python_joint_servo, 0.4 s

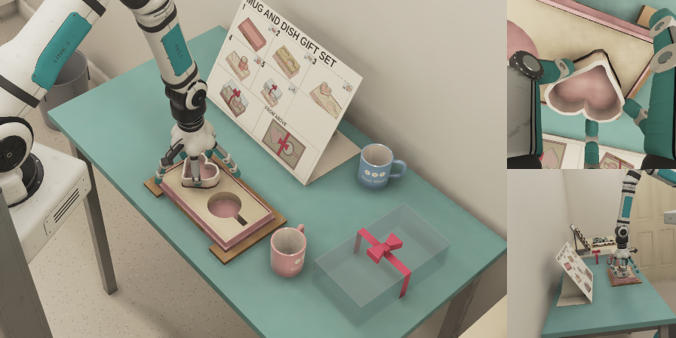R joints 17 49 115 -1 11 -47, 494 -134 65, 6 -2 -100, 86 51 4, 76, tips 0 -43 146, 91 -29 145, 28 39 146, -27 38 147, -91 -29 145. Torso joints 869. Base. Camera -552 -773 1402, 61 29 -74, 44 -90 1
arm.servo_j([0.299, 0.863, 2.015, -0.017, 0.197, -0.817])
arm.gripper.move(0.076)
arm.move_thumb(0.000, -0.043, 0.146)
arm.move_index(0.091, -0.029, 0.145)
arm.move_middle(0.028, 0.039, 0.146)
arm.move_ring(-0.027, 0.038, 0.147)
arm.move_little(-0.091, -0.029, 0.145)
torso.move(0.869)
base.move(0.000, 0.000, 0.000)

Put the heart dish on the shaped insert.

arm.servo_j([0.300, 0.878, 2.005, -0.001, 0.215, -0.833])
arm.gripper.move(0.060)
arm.move_thumb(0.000, -0.033, 0.143)
arm.move_middle(0.016, 0.029, 0.143)
arm.move_ring(-0.017, 0.031, 0.144)
